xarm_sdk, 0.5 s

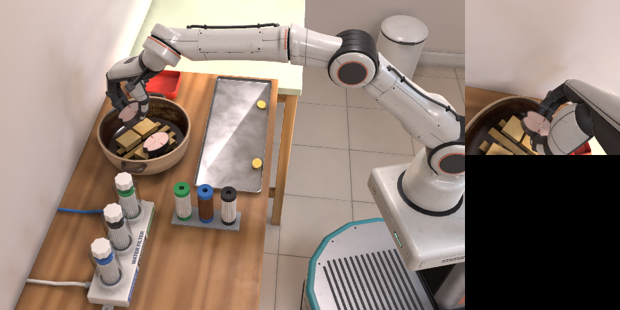R 814 -325 119, 0 -1 -100, 68 -74 0, 39, tips 21 37 176, 34 98 177, 9 98 177, -15 61 79, -31 60 72. Base. Camera 748 704 1048, -14 -65 -74, -98 19 1
arm.set_servo_cartesian([814.4, -324.9, 119.2, 179.9, 0.4, 42.5])
arm.set_gripper_position(246)
arm.move_thumb(21.5, 36.9, 176.1)
arm.move_index(33.7, 97.6, 177.4)
arm.move_middle(9.3, 97.6, 177.2)
arm.move_ring(-14.7, 61.2, 79.3)
arm.move_little(-31.3, 59.6, 72.1)
base.move(0.0, 0.0, 0.0)

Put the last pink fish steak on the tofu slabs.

arm.set_servo_cartesian([816.7, -324.2, 81.6, 179.8, 0.3, 42.5])
arm.set_gripper_position(153)
arm.move_thumb(22.2, 41.9, 175.2)
arm.move_index(33.4, 95.0, 176.9)
arm.move_middle(9.2, 95.3, 176.5)
arm.move_ring(-14.6, 61.3, 79.3)
arm.move_little(-30.6, 59.5, 72.0)
base.move(-0.1, -0.1, 0.0)
